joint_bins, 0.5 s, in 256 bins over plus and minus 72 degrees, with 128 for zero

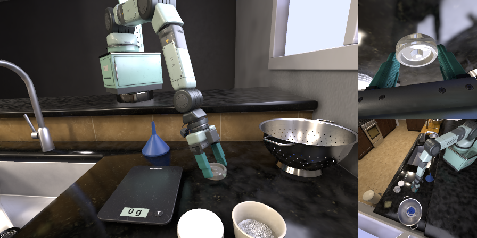R joints 2 89 2 75 -21 -9 10, 587 -15 23, 42 8 -91, -17 99 0, 69. Camera 909 -370 315, -78 56 -27, 60 80 -6

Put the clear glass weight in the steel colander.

120 104 124 155 134 119 128 160
